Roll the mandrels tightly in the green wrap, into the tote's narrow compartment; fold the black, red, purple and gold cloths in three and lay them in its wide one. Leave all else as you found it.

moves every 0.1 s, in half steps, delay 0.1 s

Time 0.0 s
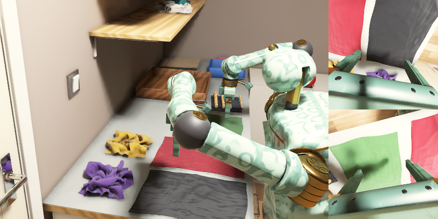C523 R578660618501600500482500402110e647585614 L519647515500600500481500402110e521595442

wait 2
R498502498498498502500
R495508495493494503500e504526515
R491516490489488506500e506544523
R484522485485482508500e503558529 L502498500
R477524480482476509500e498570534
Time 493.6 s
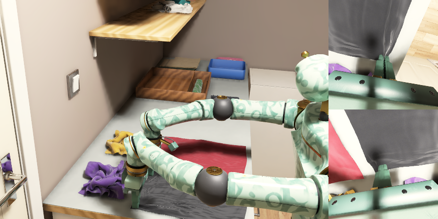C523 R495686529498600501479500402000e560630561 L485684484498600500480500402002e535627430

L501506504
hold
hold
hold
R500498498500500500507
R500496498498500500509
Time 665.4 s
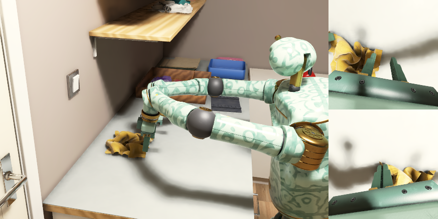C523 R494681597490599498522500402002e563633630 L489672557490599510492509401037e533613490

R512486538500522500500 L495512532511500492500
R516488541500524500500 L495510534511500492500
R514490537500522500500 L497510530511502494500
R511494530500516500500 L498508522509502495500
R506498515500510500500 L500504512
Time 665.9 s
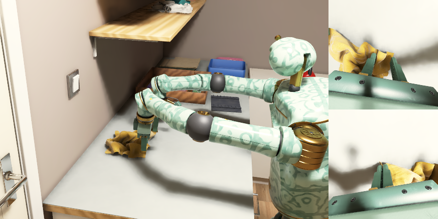C523 R497679606489599499504500400002e567630638 L488674565498598520492519402037e533619496

R503498505 L499500504
hold
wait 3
R500500500
R500500498
hold
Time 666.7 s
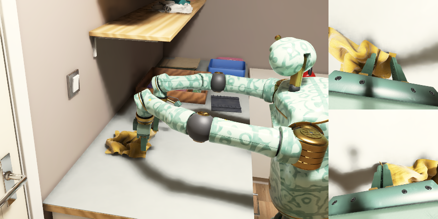C523 R497679608490599500500500400002e568630639 L487675566499598521492521403037e534620498

hold
hold
L502512502
L499526504502498500500
L499532504
L500528502
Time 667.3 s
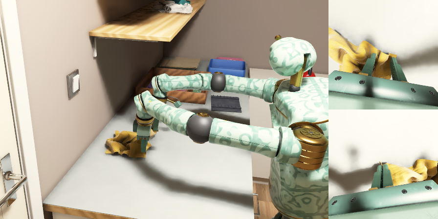C523 R497679608489599500500500400002e568630639 L487678567499598522492522403037e534621498

L502518500
hold
hold
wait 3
L502500500
L502502500
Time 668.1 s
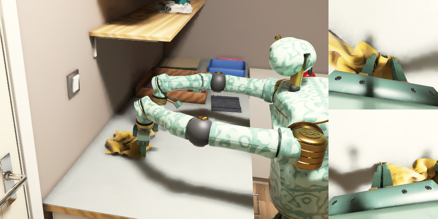C523 R497679608490599500500500400002e568630639 L487682567498598522493522403037e534624498

L500504500
L500506500
hold
L502506498
hold
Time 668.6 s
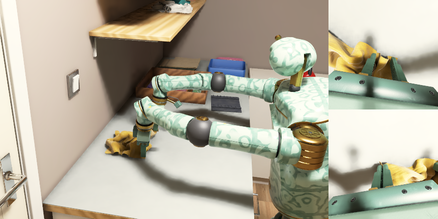C523 R497678608489599500500500400002e568630639 L487683567498598522493522403037e534624499

hold
hold
R502500514500504500500
R505502531500508500500
R507504546500510500500 L502504500
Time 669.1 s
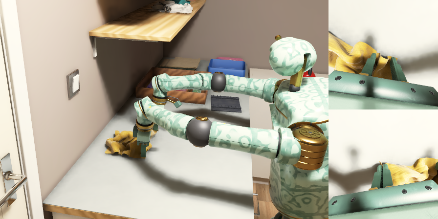C523 R498679610490599500498500400002e568630639 L487683567498598522493522403037e534624498

R507504554500512500500
R507504556500514500500
R507504554500512500500
R507504544500510500500
R507502532500508500500
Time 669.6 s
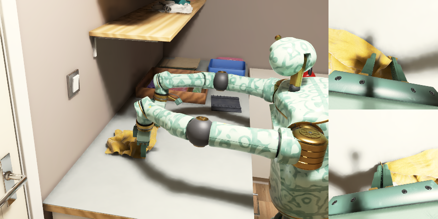C523 R499680623490599501488500401002e573631646 L487683567498598522493522403037e534624498

R503500519
R501500506
hold
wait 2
R505498509502502500500
R509500518502504500500
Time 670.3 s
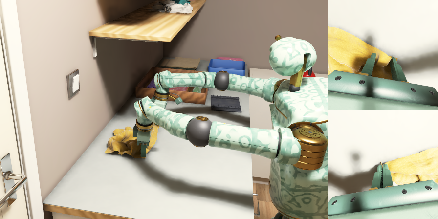C523 R500681627490599501485500401002e574631647 L487683567498598522493522403037e534624499

R510500524
R509502522500502498500
R506500511500502498500
hold
R500498500
